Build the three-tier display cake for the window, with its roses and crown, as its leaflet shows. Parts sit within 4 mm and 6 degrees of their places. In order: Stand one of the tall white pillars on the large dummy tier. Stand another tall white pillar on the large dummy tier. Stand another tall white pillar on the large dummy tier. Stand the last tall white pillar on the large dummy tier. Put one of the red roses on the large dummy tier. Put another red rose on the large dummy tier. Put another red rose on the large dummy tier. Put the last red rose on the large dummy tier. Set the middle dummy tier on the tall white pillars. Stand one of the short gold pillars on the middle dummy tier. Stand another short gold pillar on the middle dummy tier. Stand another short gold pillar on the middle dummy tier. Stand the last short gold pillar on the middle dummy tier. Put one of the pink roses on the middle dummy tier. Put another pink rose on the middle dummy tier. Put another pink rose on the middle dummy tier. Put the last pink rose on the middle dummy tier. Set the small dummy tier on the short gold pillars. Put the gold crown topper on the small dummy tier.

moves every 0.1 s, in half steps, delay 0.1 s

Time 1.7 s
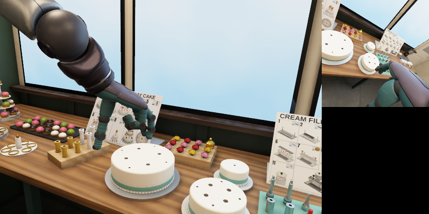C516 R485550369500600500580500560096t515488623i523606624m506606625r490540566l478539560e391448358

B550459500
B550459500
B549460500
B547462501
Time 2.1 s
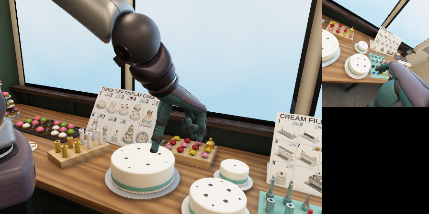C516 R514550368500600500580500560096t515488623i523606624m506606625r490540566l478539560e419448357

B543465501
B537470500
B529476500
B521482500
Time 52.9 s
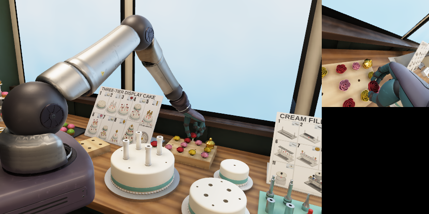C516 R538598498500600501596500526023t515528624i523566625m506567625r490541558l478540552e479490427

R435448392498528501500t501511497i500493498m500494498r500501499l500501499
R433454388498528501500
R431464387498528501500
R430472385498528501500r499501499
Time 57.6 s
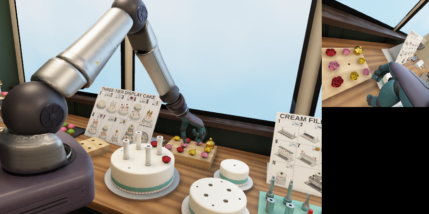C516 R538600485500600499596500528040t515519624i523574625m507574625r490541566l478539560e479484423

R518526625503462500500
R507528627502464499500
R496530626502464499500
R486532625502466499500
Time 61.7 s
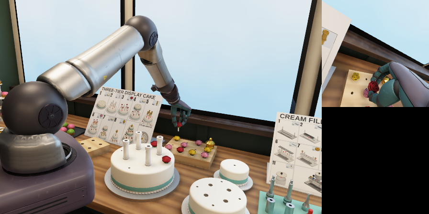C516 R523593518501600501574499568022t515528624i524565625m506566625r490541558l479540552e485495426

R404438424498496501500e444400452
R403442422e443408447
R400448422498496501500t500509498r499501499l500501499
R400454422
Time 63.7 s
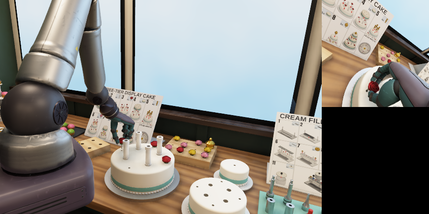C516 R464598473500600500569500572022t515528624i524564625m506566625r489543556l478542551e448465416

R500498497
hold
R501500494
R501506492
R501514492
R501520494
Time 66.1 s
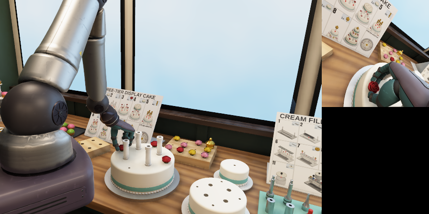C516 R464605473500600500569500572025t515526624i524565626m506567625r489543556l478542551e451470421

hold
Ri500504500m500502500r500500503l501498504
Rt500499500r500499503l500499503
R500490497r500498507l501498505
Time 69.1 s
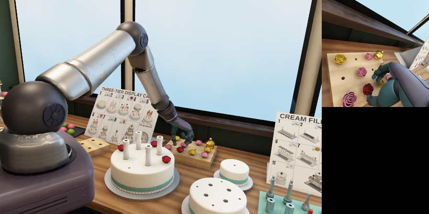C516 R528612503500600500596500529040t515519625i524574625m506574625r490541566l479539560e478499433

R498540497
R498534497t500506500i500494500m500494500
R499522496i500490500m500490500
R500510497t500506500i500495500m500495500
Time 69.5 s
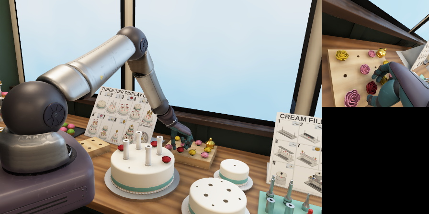C516 R528618503500600500596500529038t515520625i524573625m506573625r490541566l479539560e477503435

Rt500506500i500495500m500496500
Rt501505499i500499500m500499500
Rt501508498i499496499m500497499r500500498l500500498
Rt501512497i499494498m500495498r500500497
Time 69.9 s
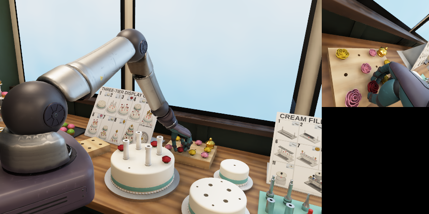C516 R528620503500600500596500529027t515525625i524567626m506567625r490541566l479539560e477504436

Rt501511497l501500497
Rt501512497i499493498m500494498r500500497
R500490497r500500497l501501497
R500474497
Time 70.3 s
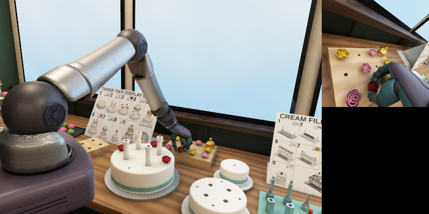C516 R528620503500600500596500529024t515527624i524566625m507566625r490541562l479539556e477504436

R499448498r500500497l500500498e506468481
R498424497t500510498l500500498e507452473
R496402491
R488386484500502500500r500501497l500501498
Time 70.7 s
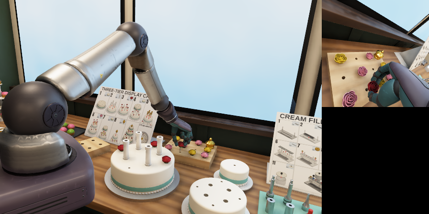C516 R528611503500600500596500529023t515527624i523565625m507565625r490540559l479540553e478499433

R477382467500506500500
R461386452500510500500
R448400434500512500500
R439414421500516500500r500501499l500501499e456412438
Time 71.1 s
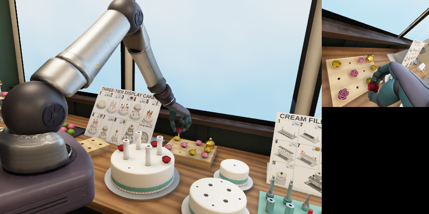C516 R522590496500600500597499524022t515528624i523565625m507565625r490541557l478541552e472480423

R431430410498518501500
R424442404498518501500
R422454401498518501500
R420466398498520501500
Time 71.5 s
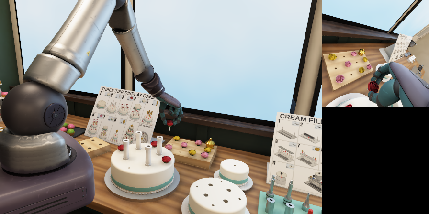C516 R511580483500600500599500516022t515528624i523565625m507565625r490542556l478542551e466469415

R418478396500520500500
R416488393500522500500
R418500392498522501500
R417512394498520501500
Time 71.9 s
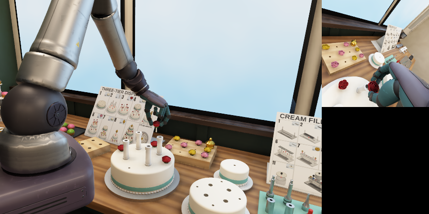C516 R497576465500600501600499504022t515528624i523565625m507565625r490542556l478542551e456459405

R420526398498520501500
R422542401500520500500e477492492
R431562410498518501500
R441582421498514501500
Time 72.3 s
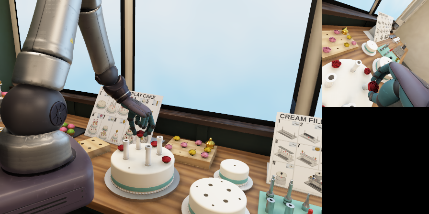C516 R483581448500600501600500492022t515528624i523565625m507565625r490542556l478542551e449456399

R457590443498510501500
R473582465
R487560482500504500500
R496532491
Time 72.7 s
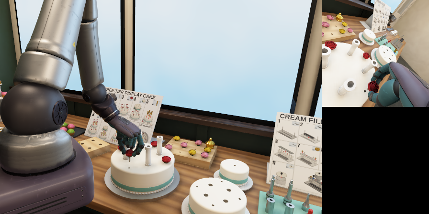C516 R476595440500600500599500486022t515528624i523565625m507565625r490542556l478542551e447460409

hold
hold
hold
hold
R499508498
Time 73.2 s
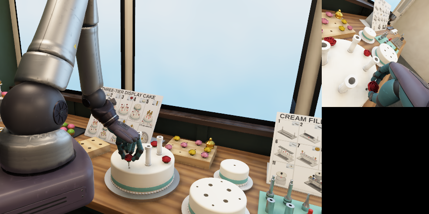C516 R476598439500600500599500485022t515528624i523565625m507565625r490542556l478542551e447463413

R499518498
R499532498
R502538499
R500532497
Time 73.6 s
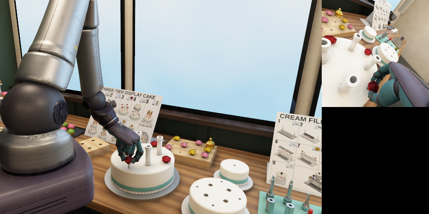C516 R476601439500600500599500485022t515528624i523565625m507565625r490542556l478542551e447465416

hold
hold
hold
hold
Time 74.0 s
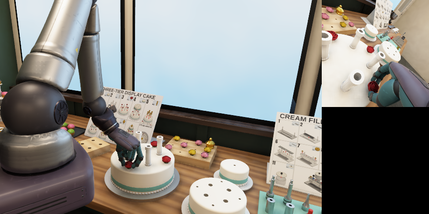C516 R476605439500600500599500485022t515528624i523565625m507565625r490542556l478542551e447468420

Rt500505499i500498500m500497499
Rt501500500i500499500m500499500
Rt500498500i500502500m500502500
Rt500496500i500504500m500505500
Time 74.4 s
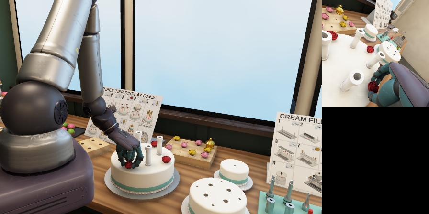C516 R476605439500600500599500485024t515526624i524565625m507565625r490542556l478542551e447468420

Rt500496500i500505500m500505500
Ri500503500
Ri500502500m500502500r500498503l500499501
Rr500498506l501498505
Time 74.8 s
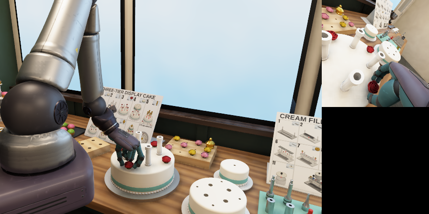C516 R476605439500600500599500485033t515522624i524570625m507571625r490542556l478542551e447468420

R499490498i500501500r500499505
R499474498i500501500r500500503l500499503
R517458493500506500500t500488500i500512500m500512500r500500502l500499504
R546448482500518500500t500483500i500517500m500517500r500500502
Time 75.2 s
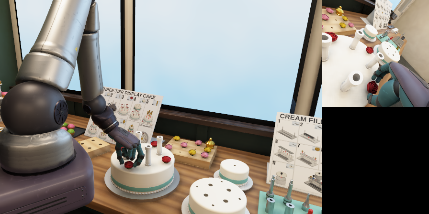C516 R476603439500600500599500485035t515522624i524572625m507572625r490540562l478539556e447467418

R578452469500532500500r500500502l501500503
R600464461500542500500r500500502
R612478457500546500500r500500502e555496478
R616488456500548500500e561506489
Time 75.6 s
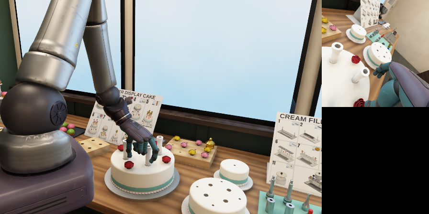C516 R491595434500600500593500464067t515505624i524588625m507588625r490540565l479539559e454462410

R620496454500550500500e563512495
R620500454500550500500e563518499
R618502455500550500500e566524502
R618504455500550500500e568528503
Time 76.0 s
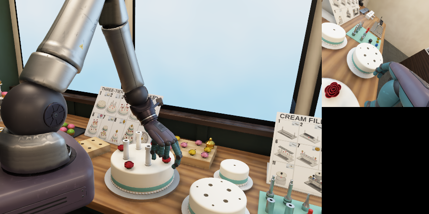C516 R509595427499600500581500441068t515505624i524588625m507588625r490540565l479539559e462463409

R617508454502550499500e573534502
R618510452500548497500e574538501
R618514452499548498500
R618518455500548500500
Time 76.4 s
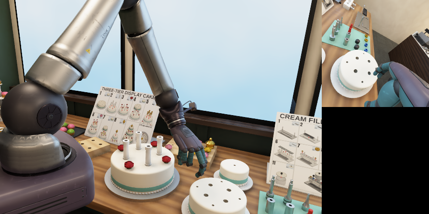C516 R530596419500600500560500420068t515505624i524588625m507588625r490540565l479539559e474469409

R606524459500544500500
R584528467502536499500
R556524475502524499500
R528514487
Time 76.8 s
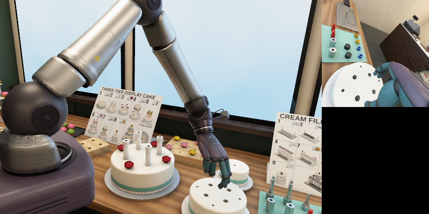C516 R547601413500600500538500408068t515505624i524588625m507588625r490540565l479539559e487478409

hold
R500500497
hold
hold
Ri500501500m499499500
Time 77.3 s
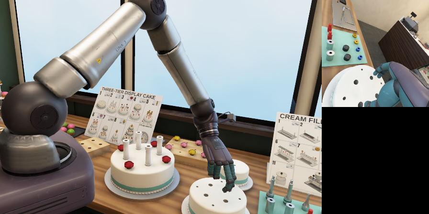C516 R549602412500600500535500406068t515505624i524588625m507588625r490540565l479539559e490480409

Rt500496501i498506501m499488498
Rt500490500i495512500m498470483
Rt500486499i493514499m500459461
Rt500488498i494510498m501471456
hold
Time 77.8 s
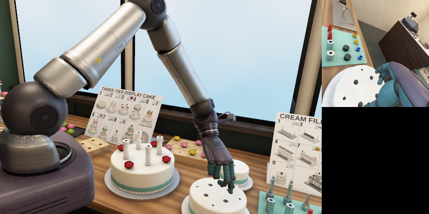C516 R549602412500600500535500406068t515495625i519601625m505555605r490540565l479539559e490480409

hold
Rm500500496
Rm500500498
R499502498t500516501i499489501
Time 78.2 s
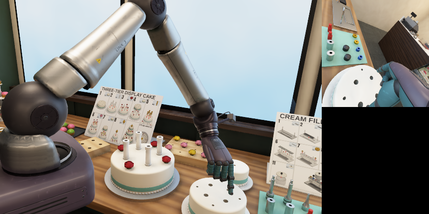C516 R549602412500600500535500406071t515488623i516605624m506544575r490540565l479539559e490480409

R499506498
R499510498500502500500t500513500i500487500
R500512497t500504501i500494501
R500512497t500501500i500496500
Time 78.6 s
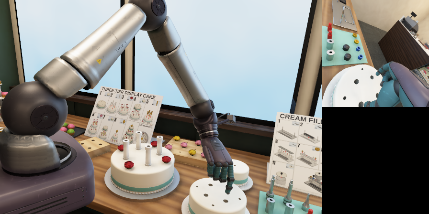C516 R549603412500600500535500406048t515505624i515591625m506544574r490540565l479539559e490481410

R500512497i500498500
R499512498
R499512498
R499512498
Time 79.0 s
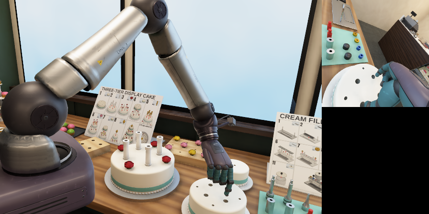C516 R549605412500600500535500406046t515505624i515588625m506544574r490540565l479539559e491483411

R500512497499500498500
R500512497
R499514496
R498516497
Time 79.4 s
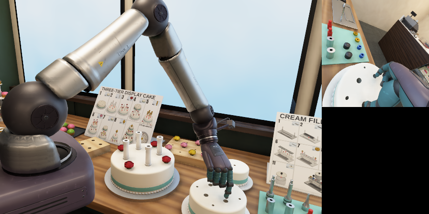C516 R550608412500600500535500406046t515505624i515588625m506544574r490540565l479539559e492484412

R498520497
R499522498e514518502
R500524497
R500520497
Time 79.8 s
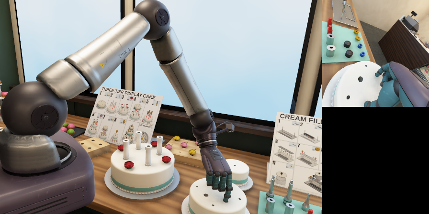C516 R549611412500600499535499406045t515506624i515588625m506544574r490540565l479539559e493486413

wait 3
Rt501503500i501497500
Rt501510500i501490500m500500498r500500499l500500499
Rt501517499i501483499m500500497r500500497l500500497
Rt501519499i501482499m500500497
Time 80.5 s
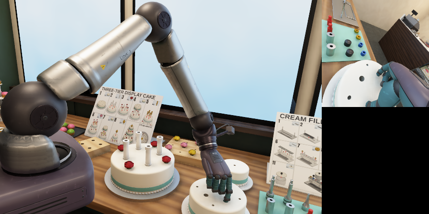C516 R550613412500600500534500406044t515506624i515586625m506544574r490540565l479539559e494488413

Rt502520499i502481499m500500497r500500497l501500497
R499502498m500500497r500500497l501501498
Rm500500497l501501498
Rm500500497r500500497l500500498
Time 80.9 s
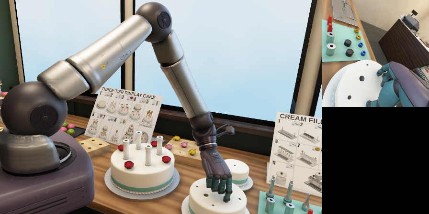C516 R549613412500600500534500406042t514507624i515585625m506544570r490540561l479539555e494488413

hold
Rm500500497r500501497l500500498
R499498498
R499478498m500500497
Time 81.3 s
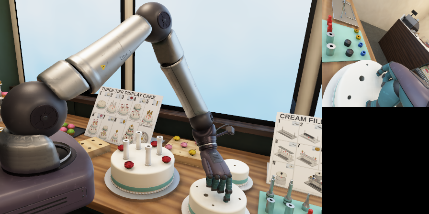C516 R549613412500600500534500406042t515507624i515585625m506544565r491541557l479540552e494488413

R498448501m500501498r499501499l500501499
R495408503
R486378508
R471366518m500500499r500502499l500501499
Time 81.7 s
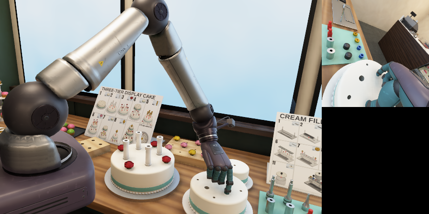C516 R549604412500600500535500406043t515507624i516586626m506545563r490542557l479541552e492483411

R458368530e441426461
R441380545
R429392556
R415408563
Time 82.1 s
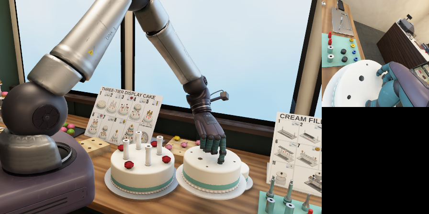C516 R540580420501600500535500406042t515507624i516586626m506545562r490543556l478542551e478467404

R408422571
R400438576500502503500
R396448579
R393460581
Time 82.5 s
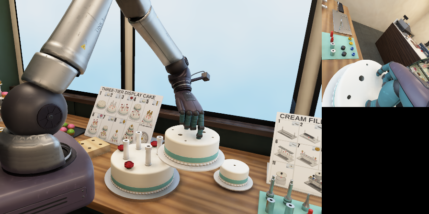C516 R526569431500600500534500406042t515507624i516586626m506545562r490543556l478542551e470463403

R392470582e467498519
R390478583e471506525
R388488585e474512533
R390496583500500500500e473518541
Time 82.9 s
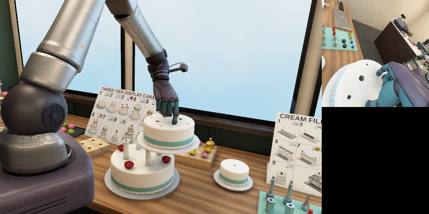C516 R507565446500600499534499406042t515507624i516586626m506545562r490543556l478542551e463462406

R392506579e475524547
R412514566
R433520548
R463516527
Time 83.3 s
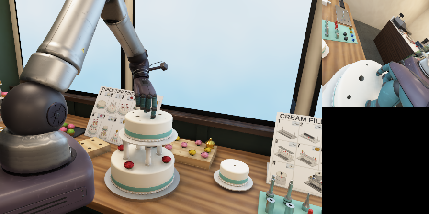C516 R490566460500600499534499406042t515507624i516585626m506545562r490543556l478542551e459466413

hold
hold
hold
hold
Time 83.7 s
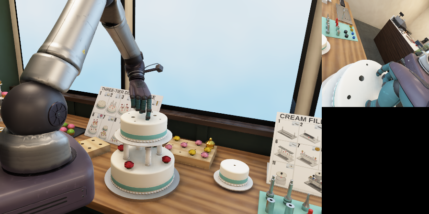C516 R487568462500600499534499406042t515507624i516585626m506545562r490543556l478542551e458468416

R499498496500502500500
R498500494
R498502494
R498506494
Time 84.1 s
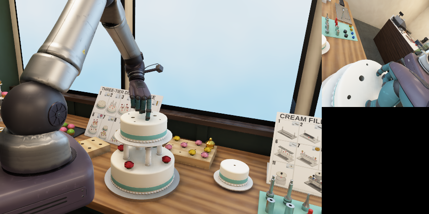C516 R487569462500600499533499406042t515507624i516585626m506545562r490543556l478542551e458468417

R499508496
R499510496
R500512497
R498512497
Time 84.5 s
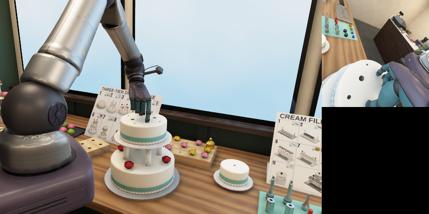C516 R487571462500600499533499406042t515507624i516585626m506545562r490543556l478542551e458468417

R498510497
hold
R500500497
hold
hold
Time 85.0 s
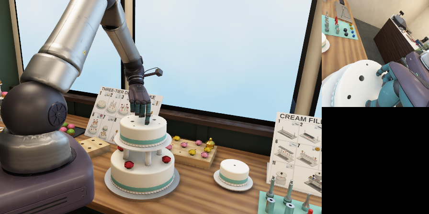C516 R487572462500600499533499406042t515508624i516586626m506545562r490543556l478542551e458469418

R500500497t501513499i500488499
Rt500503500i500497500
Rt500498500i500501500
Ri500501500
R499500496499500498500
R498496497492500496500
R499492498483500493500
R498488501473498490500t500499500
